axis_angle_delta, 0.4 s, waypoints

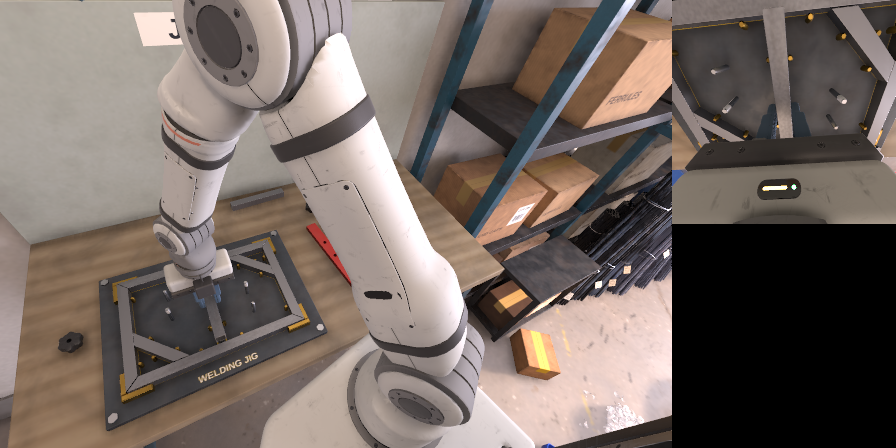R 442 148 47, 0 0 -100, -23 -97 0, 20. Base. Camera 57 222 671, 46 -51 -73, -65 -76 12

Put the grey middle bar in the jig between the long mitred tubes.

position: 0.0 0.0 -0.9; gripper: 0.0
base: 0.0 0.0 0.0
